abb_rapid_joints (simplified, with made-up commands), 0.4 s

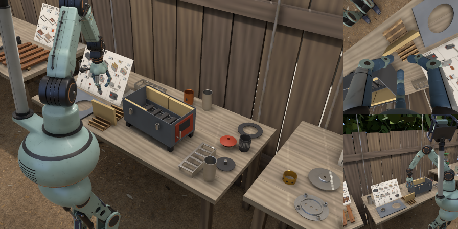R joints -30 34 109 -5 31 6, 404 238 900, 1 0 -100, 88 48 1, 35, tips 0 -26 147, 22 13 147, -22 13 147. Torso joints 310. Base. Camera -692 -1089 1902, 65 49 -58, 61 -79 0
MoveAbsJ [-29.9,34.4,109.5,-5.5,31.3,5.6], v10, fine, tool0;
g_MoveTo 35.4;
Set_thumb [0.0,-25.7,146.7];
Set_index [22.2,13.2,146.6];
Set_middle [-22.2,12.6,146.5];
Set_torso [309.7];
Set_base [0.0,0.0,0.0];

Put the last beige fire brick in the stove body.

MoveAbsJ [-29.9,37.6,109.3,-6.1,28.4,15.3], v50, fine, tool0;
g_MoveTo 35.6;
Set_thumb [0.0,-25.8,146.7];
Set_index [22.3,13.3,146.5];
Set_middle [-21.5,12.6,146.4];
Set_base [-0.3,0.3,0.0];
